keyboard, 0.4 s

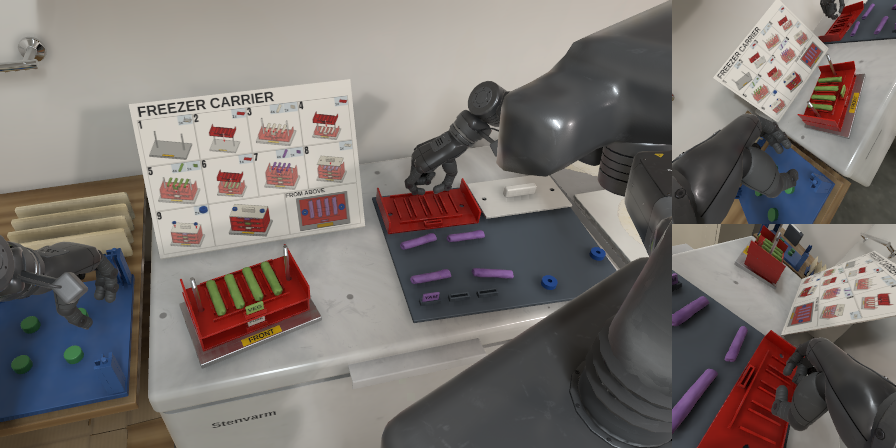R 193 723 845, -1 100 -1, -99 -1 -16, 7, tips 17 31 107, 18 63 108, 6 43 74, -10 40 66, -22 39 60. L -333 589 449, 0 100 0, -24 0 -97, 31, tips 15 -24 124, 23 -70 125, 6 -70 125, -10 -40 66, -21 -39 60. Base. Camera 782, 0 69 72, 100 0 0

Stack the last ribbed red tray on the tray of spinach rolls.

R> d2 f13 w1
